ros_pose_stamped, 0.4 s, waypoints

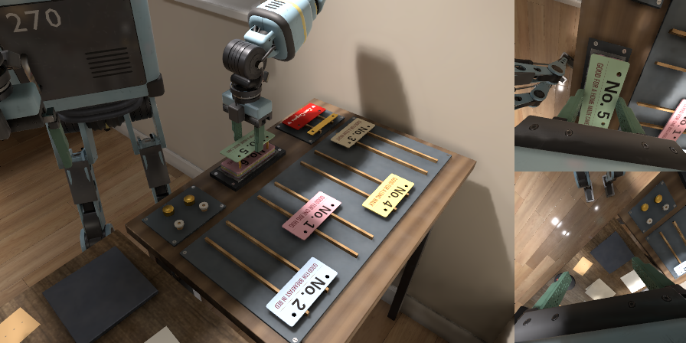R 425 -80 254, 0 0 -100, 0 100 0, 110. L 229 333 69, 0 1 -100, 86 50 0, 57. Base. Camera 976 110 627, -73 24 -64, 32 95 -2
right_pose: {position: {x: 0.4247, y: -0.0801, z: 0.2545}, orientation: {x: 0.000, y: 1.000, z: 0.000, w: 0.000}}
right_gripper: {position: 0.1100}
left_pose: {position: {x: 0.2291, y: 0.3326, z: 0.0688}, orientation: {x: -0.499, y: -0.867, z: -0.003, w: 0.001}}
left_gripper: {position: 0.0571}
base: {forward: 0.0000, left: 0.0000, turn_left: 0.000}

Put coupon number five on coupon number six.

left_pose: {position: {x: 0.2293, y: 0.3328, z: 0.0592}, orientation: {x: -0.500, y: -0.866, z: -0.002, w: 0.000}}
left_gripper: {position: 0.0511}
base: {forward: 0.0000, left: 0.0001, turn_left: 0.000}
